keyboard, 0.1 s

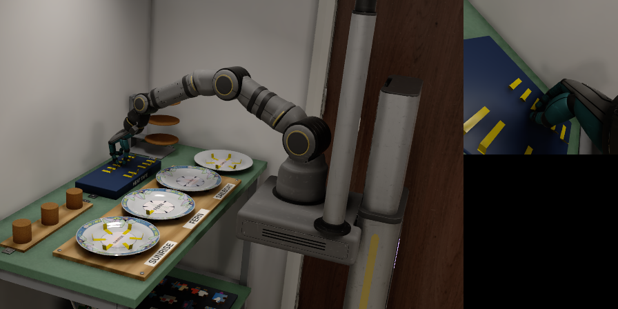R -298 697 1790, 13 99 -5, -93 14 34, 5, tips 12 27 105, 13 52 106, 6 37 62. Base. Camera 731, 3 34 94, 100 -8 0

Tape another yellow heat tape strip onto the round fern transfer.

> x1 thumb 0 3 0 index 1 -3 0
